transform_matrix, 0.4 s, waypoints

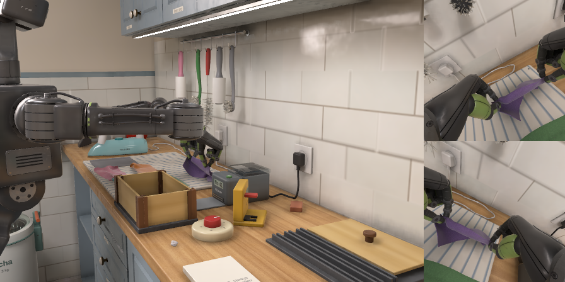R 617 -115 81, 6 23 -97, 96 -27 -1, 0, tips 16 42 124, 16 56 125, 7 45 63, -10 43 57, -22 42 51. L 656 20 83, -7 -22 -97, -96 28 1, 0, tips 17 -40 123, 16 -55 124, 6 -45 63, -10 -43 56, -22 -42 51. Base. Camera -303 -1184 406, 65 74 -17, 75 -66 -1
right matrix: 0.262 0.963 0.056 0.617 0.935 -0.268 0.232 -0.115 0.239 -0.009 -0.971 0.081; gripper: 0.000; thumb: 0.016 0.042 0.124; index: 0.016 0.056 0.125; middle: 0.007 0.045 0.063; ring: -0.010 0.043 0.057; little: -0.022 0.042 0.051
left matrix: -0.267 -0.961 -0.071 0.656 -0.935 0.276 -0.222 0.020 0.233 0.007 -0.972 0.083; gripper: 0.000; thumb: 0.017 -0.040 0.123; index: 0.016 -0.055 0.124; middle: 0.006 -0.045 0.063; ring: -0.010 -0.043 0.056; little: -0.022 -0.042 0.051
base: 0.000 0.000 0.000

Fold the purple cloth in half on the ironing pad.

right matrix: 0.263 0.963 0.053 0.583 0.935 -0.268 0.232 -0.106 0.237 -0.012 -0.971 0.048; thumb: 0.016 0.046 0.122; index: 0.016 0.051 0.123; little: -0.021 0.041 0.052
left matrix: -0.267 -0.961 -0.073 0.621 -0.935 0.277 -0.222 0.028 0.233 0.009 -0.972 0.049; thumb: 0.017 -0.053 0.118; index: 0.019 -0.043 0.119; little: -0.021 -0.042 0.051
